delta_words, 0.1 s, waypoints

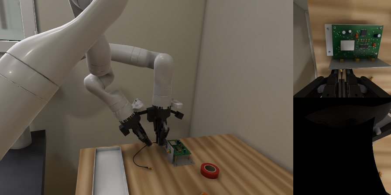R 20 373 659, 57 81 14, 24 0 -97, 1. L 72 369 673, 1 100 -6, 28 -6 -96, 16. Camera 425, 1 28 96, 100 -5 0

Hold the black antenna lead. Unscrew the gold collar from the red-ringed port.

R right 0 tipaway 0 close 1 L right 0 tipaway 4 tipleft 1 close 16
